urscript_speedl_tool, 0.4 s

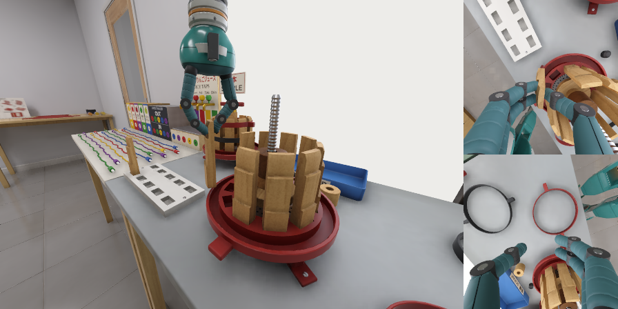R 254 39 90, 0 100 0, -88 0 -48, 44, tips 0 -31 145, 12 30 146, -12 30 147. L -42 48 292, -4 100 -1, 95 4 31, 4, tips 0 11 144, 12 -10 146, -12 -11 146. Base. Head 27 20. Camera 253, 0 34 94, 100 0 0

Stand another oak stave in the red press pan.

speedl(in_tool([0.000, 0.000, 0.000, 0.00, 0.00, 0.00]), a=5) # right
rq_move(164) # right
set_thumb([0.000, 0.000, 0.000]) # right
set_index([0.000, 0.000, 0.000]) # right
set_middle([0.000, 0.000, 0.000]) # right
speedl(in_tool([-0.114, 0.062, 0.011, 0.01, 0.01, 0.21]), a=5) # left
rq_move(255) # left
set_thumb([0.000, 0.000, 0.000]) # left
set_index([0.000, 0.000, 0.000]) # left
set_middle([0.000, 0.000, 0.000]) # left
set_base([0.000, 0.000, 0.000])
set_head([0.00, 0.00])
